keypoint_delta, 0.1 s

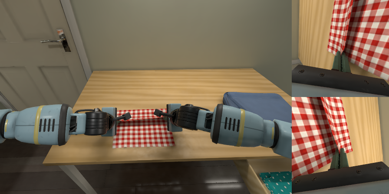R 95 486 425, -22 72 65, -2 -67 74, 2. L -136 489 406, 11 74 66, 2 67 -75, 2. Base. Head 5 40. Camera 1292, 0 65 76, 100 0 0

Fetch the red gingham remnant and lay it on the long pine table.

R500499501500497503500503496 L500500500499496504499502498 B500500500 E500500
